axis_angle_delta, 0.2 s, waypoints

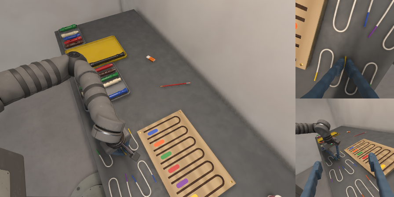R 347 -235 205, 38 88 -27, 89 -43 -14, 124. L 372 73 12, 0 0 -100, -98 -21 0, 3. Camera 399 -133 667, 24 50 -83, 88 -47 -2

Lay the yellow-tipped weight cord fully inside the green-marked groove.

right position: 0.0 0.0 0.0
left position: 0.0 0.0 -0.3; rotation: -0.82 0.55 -0.19 1.0; gripper: 0.1
